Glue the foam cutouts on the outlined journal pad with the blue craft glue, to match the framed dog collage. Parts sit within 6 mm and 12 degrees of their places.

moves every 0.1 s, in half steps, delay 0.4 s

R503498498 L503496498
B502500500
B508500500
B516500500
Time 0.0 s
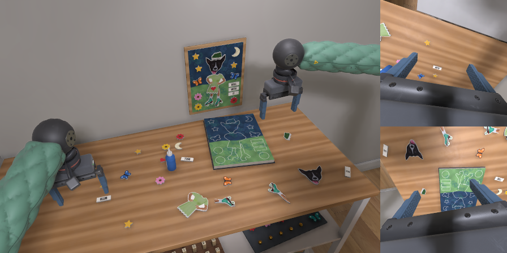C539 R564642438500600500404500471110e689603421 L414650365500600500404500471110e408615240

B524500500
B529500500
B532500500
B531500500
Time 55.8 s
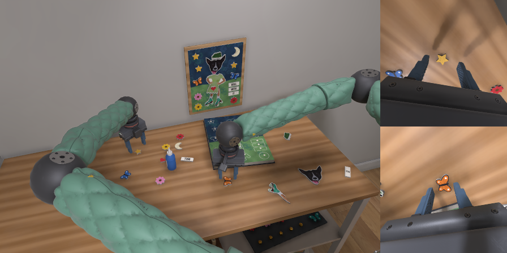C539 R521702421500600500400500509043e642626448 L426702469500600500572500570063e420609346

R502518496501498502500 L505518497
R502522496 L505522497
R502518499 L503516498500502500500
R502510499 L502508496
R502504499 L502504496
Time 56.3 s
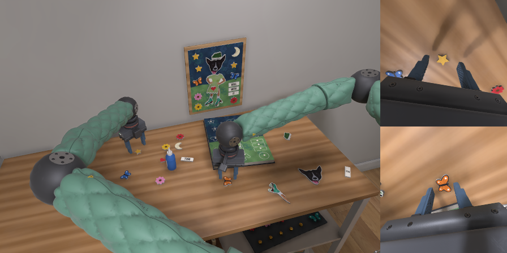C539 R521703421500600500400500509043e642626448 L426703469500600500572500570058e420609346

R501500497
hold
L502496499
hold
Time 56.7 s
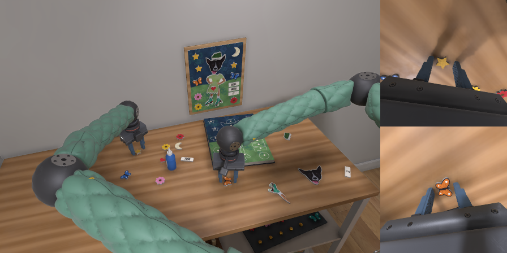C539 R521707421500600500400500508043e642628449 L426707468500600500572500569044e419612347

hold
hold
L503494498
hold
L503494498
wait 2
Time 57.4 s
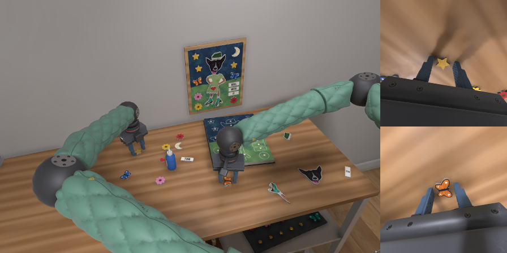C539 R520708420499600500400499508043e642629449 L426708468500600500572500569044e419612347

R503498498500500500480 L502496499500500500480
hold
hold
R502496499
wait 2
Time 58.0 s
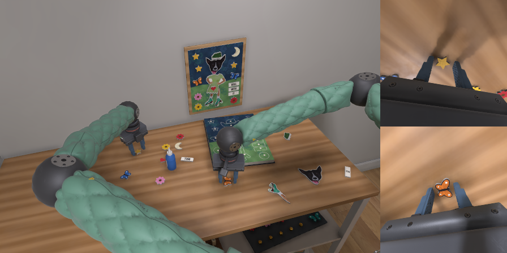C539 R521708420500600500400500508043e642629449 L426707468500600500572500569043e419612347

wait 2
L504478500501498502500
L513460501501494502500e513490520
L541444510500486500500e522480531
L572440521498476501500e532480544
L596456530498470501500e539488556
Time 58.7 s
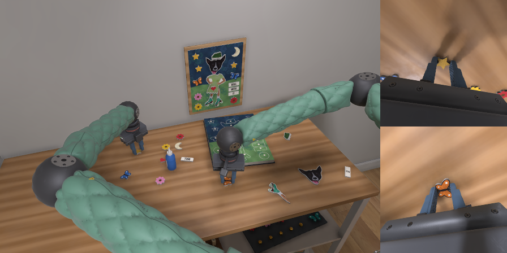C539 R521708420500600500400500508029e642629449 L426707468500600500572500569028e419612347

L611476534500468500500e546488563
L613494533500470500500e548498566
L614496535500468500500e552502569
L613498533500468500500e555504569
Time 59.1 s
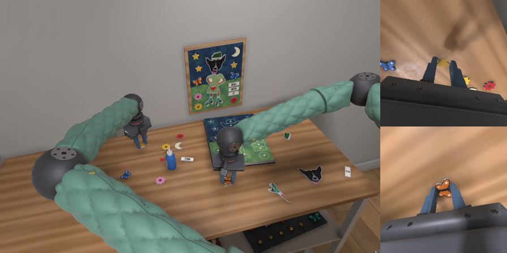C539 R521708420500600500400500508029e642629449 L433699471500600500566500576028e422606349

L616496534502468499500e561498571
L614496532502470499500e562500570
L613496533500470500500e565508570
L612498532500470500500e568512571
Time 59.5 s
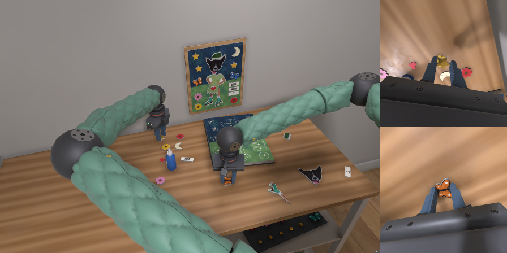C539 R521708420500600500400500508029e642629449 L455696478500600500547501588028e430602359

L616498534500468500500e574508569
L613496533500470500500e576512568
L610496533500470500500e576516566
L601500529500472500500e573520560
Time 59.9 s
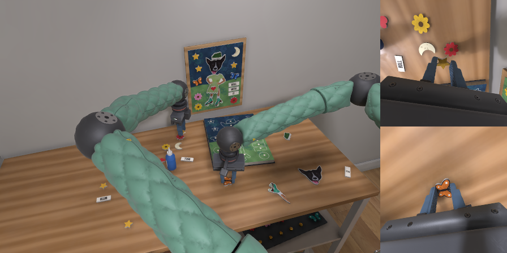C539 R521707420500600500400500508029e642629449 L478696486500600500526500597028e441599371

L583504524502476499500e564516550
L554508516502484499500e548520539
L529508508500492500500e531526528
L513506501500496500500
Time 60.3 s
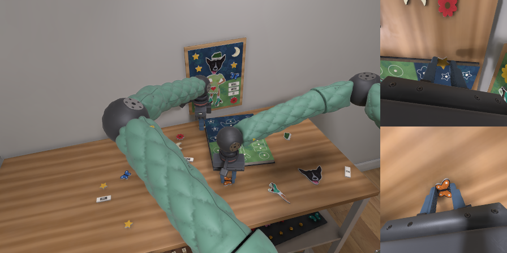C539 R521708420500600500400500508029e641629449 L501696493500600499504501600028e454598382

hold
hold
hold
L501504497
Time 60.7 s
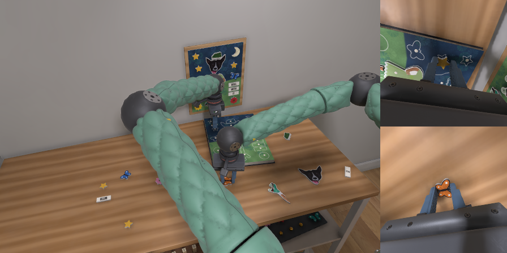C539 R521707420500600500400500508029e641629449 L514698497500600500492500600028e463599388

L501512497501498502500
L501516497
L502514496
L502508496
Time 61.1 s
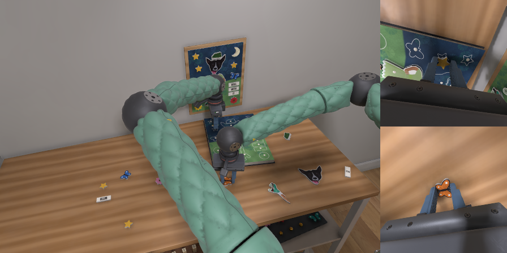C539 R521707420500600500400500508029e641629449 L514699497500600500491500600028e463599389

L501502497
L502498499
hold
hold
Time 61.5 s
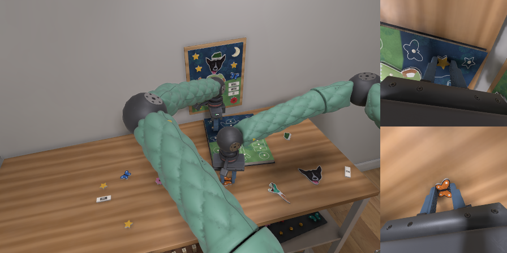C539 R521708420500600500400500508029e641629449 L514702497500600500490500600028e463601389

L502498499500500500511
hold
hold
hold
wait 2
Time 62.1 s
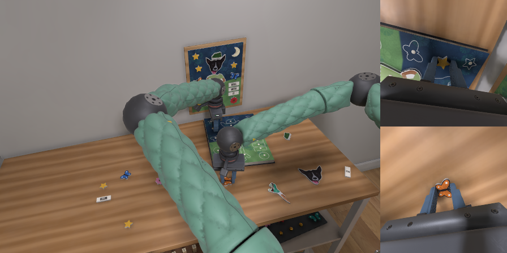C539 R521708420500600500400500508029e641629449 L514703497500600500490500600028e463601389

R502482499500502500500 L499486498500500500512
R501466506500506500500 L493476497
R498448532500522500500 L475466494500498500500e496500498
R495442560500538500500 L453466489500496500500e485500491
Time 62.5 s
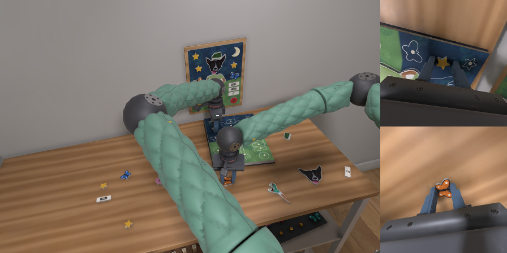C539 R521708420500600500400500508029e641629449 L514703497500600500490500600039e463601389

R493456582500548500500 L438474487500494500500e477506486
R491478595500550500500 L430484487500494500500e473512484
R490492601500548500500 L429492488500494500500
R491494602502548499500 L427496489500494500500
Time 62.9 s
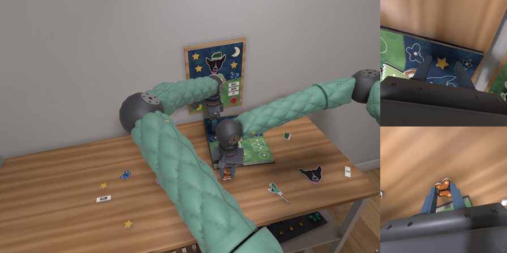C539 R520700425500600500402500518029e642626448 L510699496500600500489500599051e461599388

R491498602503550501500 L428498486500494500500e476522489
R492496604503550501500e478508499 L425496486501494502500e479516489
R492496601501548502500e473510498 L430498487501494502500e475532490
R491496600501548502500 L432506488500494500500e469556491
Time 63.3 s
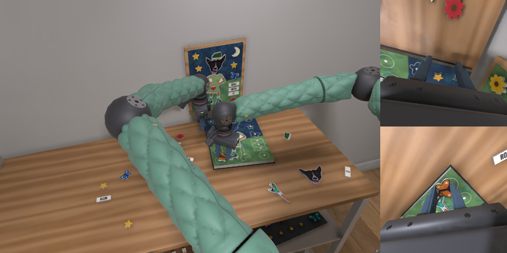C539 R518696444500600499414500550029e643623448 L496696494500600500485500599051e454597382

R492504590500544500500 L440516488498494501500e475558494
R493508575502536499500 L453522492e489544502
R497510549503526501500 L475520494500496500500
R500508526503516501500 L491512496
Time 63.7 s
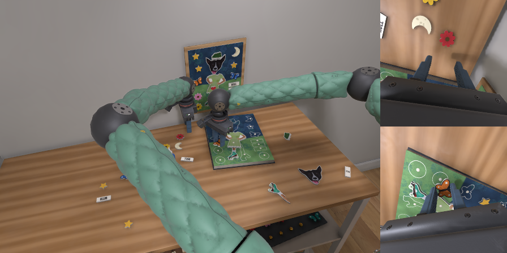C539 R515696465500600499436500577029e641623448 L481696492500600501481499598051e447598376

R503504508 L502502496
L503498498501500502500
hold
hold
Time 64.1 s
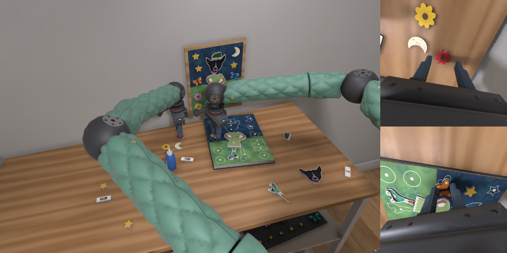C539 R514698479500600500456500590029e636625448 L472701490500600500478500597051e441605373

hold
R501506497 L503508498500502500500
R502514496 L502520496
R502518496 L502524496500502500500
R501512497 L502518499
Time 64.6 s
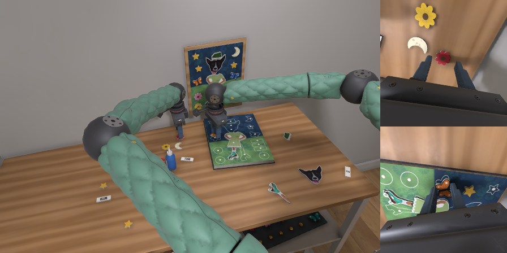C539 R514699480500600500457500590029e636625448 L472702490500600500478500597051e441605373

R501506497 L503508498
R502502499 L503502498
hold
L502498499
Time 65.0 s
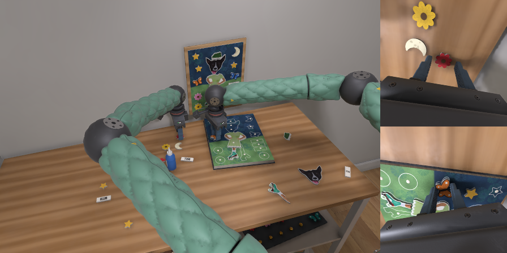C539 R514702480500600500457500590029e636627448 L472706490500600500479500598051e441608373

hold
hold
R502498499498500501510 L503496498500500500480
hold
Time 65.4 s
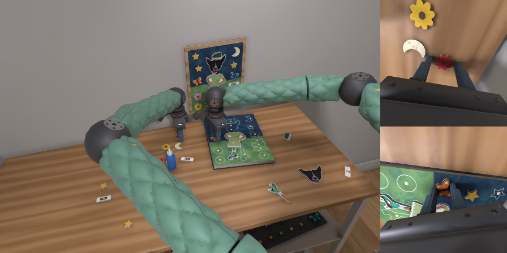C539 R513703480500600500457500590029e635628448 L472707490500600500479500598051e441609373

R503498498500500500500
hold
L501496497
hold
R502496499
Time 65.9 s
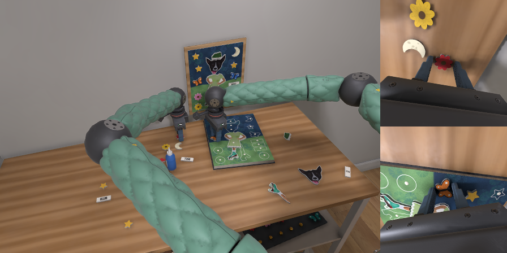C539 R513703480500600499457500590039e635628448 L472708490500600500479500598036e441609373

hold
hold
hold
hold
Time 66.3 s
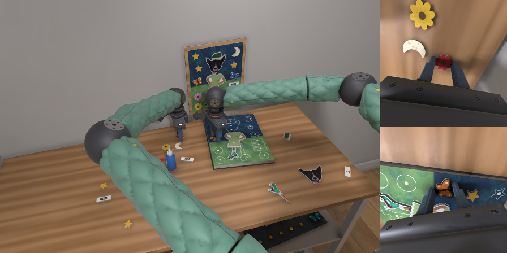C539 R514703480500600500457500590039e636628448 L472708490500600500479500598036e441609373

hold
R503496498
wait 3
R507482496500500500528 L503484498
R516468492500502500500 L507472496e515496512
R548460479501510502500 L520452490500498500500
R581466464500516500500 L539442483499496503500
R601478458500520500500 L559450473498494501500
R603490454500520500500 L570470468500494500500
R605498453500520500500 L574488463500494500500e516492514
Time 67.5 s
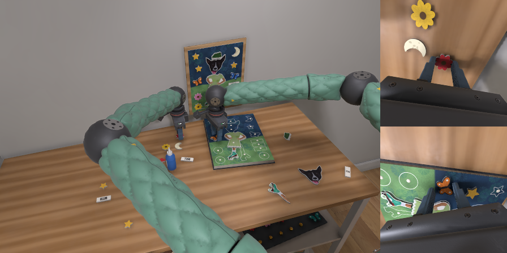C539 R515701479500600500458500591048e637626448 L473706490500600500479500598036e441607373

R602500453497520499500 L577494464500494500500e521490518
R602498453497520499500 L577496464500494500500e522494520
R603498454500520500500 L577498464500492500500e522500520
R605498453500520500500 L578496463499492498500e523500521
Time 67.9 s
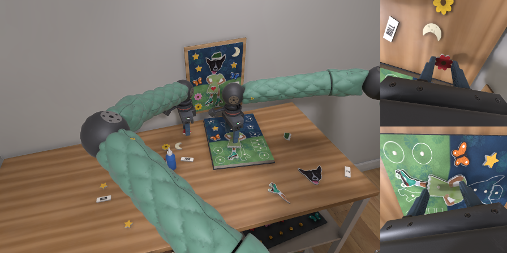C539 R533696471500600501469499595067e657623448 L483697485500600500475500597036e441601371

R605498453499520498500 L578496463499494498500e523500521
R602498453497520499500 L577496464500494500500e526498524
R602498453499520498500e593502468 L578498463500494500500e528500525
R602498453500520500500e593502463 L577498464500494500500e530498526
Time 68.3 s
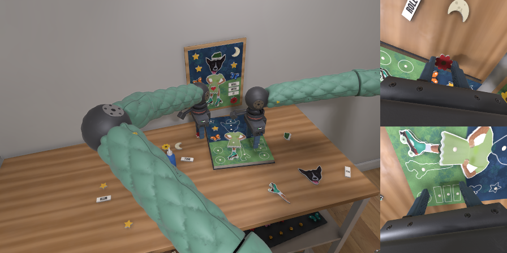C539 R553696462499600501483499599067e678622446 L498696478499600500471499596036e443596372

R602496453500520500500e592504459 L574498463500494500500e530496526
R602498453499520498500e594510453 L576498462500494500500e533496527
R601498454499520498500e588510452 L576496462499494498500e533498527
R602500453499520498500e591514446 L576498462499494498500
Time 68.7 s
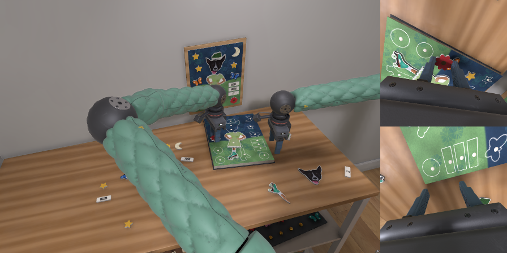C539 R575696453499600500497500600067e699621439 L514696471499600500466500594036e447592374

R600496452499520498500e592508440 L574496463500494500500
R600496452499520498500 L576498462500494500500
R600498452500520500500 L576498462500494500500
R599498455500520500500 L572496464500494500500e540498530
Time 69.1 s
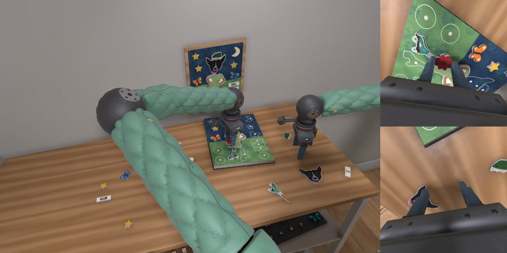C539 R596696444500600500512500599067e720621429 L530696464499600500462500593036e453589377

R596502454499520498500 L571500463500494500500e542498530
R583512460499518498500 L564504467499494498500e541500528
R567522468499514498500 L553510472499494498500
R539524480500510500500 L533510482
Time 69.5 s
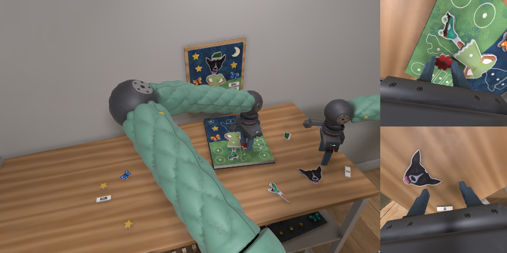C539 R617696435499600500526500597067e740623415 L546696457499600500458500591036e459586381

R517518489500506500500 L517510489
R502510496
hold
hold
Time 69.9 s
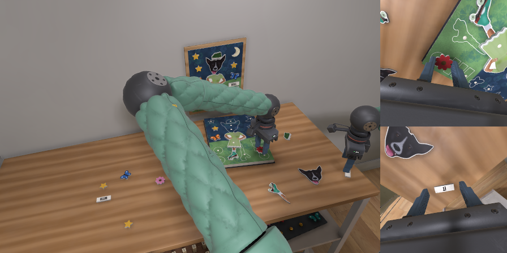C539 R634699427500600500537500593067e756627399 L559697450499600500454500589036e467584386

hold
hold
L499498498
R496498498 L496500498
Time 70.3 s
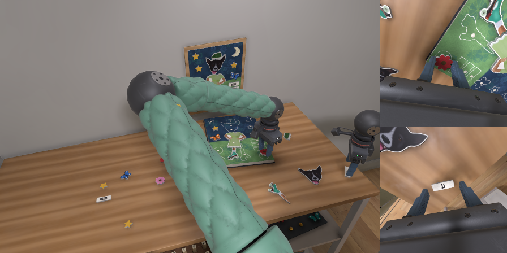C539 R637702426500600500540500592067e758628396 L561699450500600499454500589036e468585387

hold
R496496498
L498496497
hold
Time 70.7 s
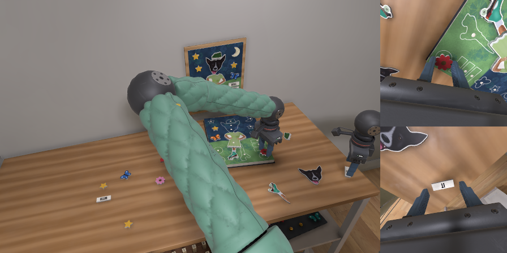C539 R637702426500600500540500592067e758628396 L562699449500600500454500589036e468585387

R498500497 L499498498
R500510496 L499506498
R501518494 L501514497502498499500
R501520494 L501516497
R500516496 L501512497
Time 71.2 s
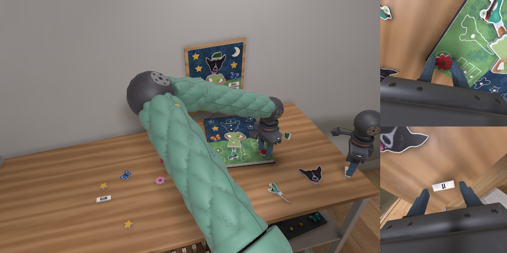C539 R636702426500600500540500592067e758628397 L561699449500600500454500589036e468585387

R498512497 L498508497
R499506498
hold
hold
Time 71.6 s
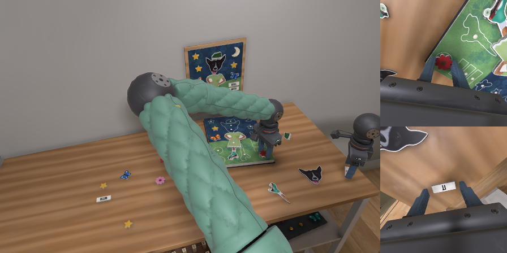C539 R637706425500600500540500592067e758629397 L561702449500600500453500588036e468586387

L499500498
hold
R499498498500500500481 L499500498500500500511
R499498498
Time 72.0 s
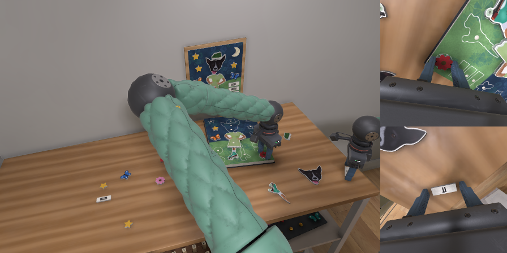C539 R637708425500600500540500592067e757630397 L561703449500600500453500588036e468587388

hold
hold
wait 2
R498484497 L494480494500500500504
R494470499500496500500 L482466490e491488489
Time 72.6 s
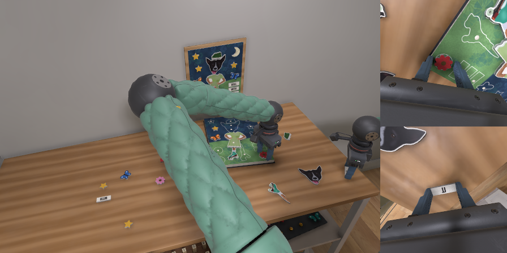C539 R637708425499600500540500592052e757630397 L561703449500600500453500588047e468587388

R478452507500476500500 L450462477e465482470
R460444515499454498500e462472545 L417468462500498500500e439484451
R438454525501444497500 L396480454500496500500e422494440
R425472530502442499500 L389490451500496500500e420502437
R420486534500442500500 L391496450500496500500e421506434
